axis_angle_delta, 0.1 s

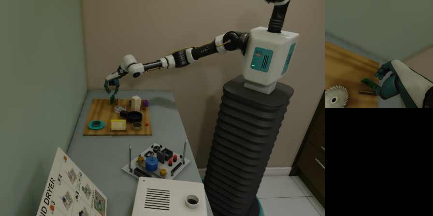R 375 -739 89, -1 0 -100, 46 -89 -1, 24, tips 15 27 125, 23 67 126, 6 66 125, -10 40 66, -22 39 59. Base. Camera 1308 324 761, -71 -51 -48, -62 78 8

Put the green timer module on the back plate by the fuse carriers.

position: 0.0 -0.2 -1.3; rotation: -0.30 -0.59 -0.74 0.7; gripper: 1.6; thumb: 0.0 0.4 -0.1; index: 0.0 -0.4 -0.1; middle: 0.0 -0.2 -0.1; ring: 0.0 0.1 0.0; little: 0.0 0.0 0.0
base: 0.0 0.0 0.0
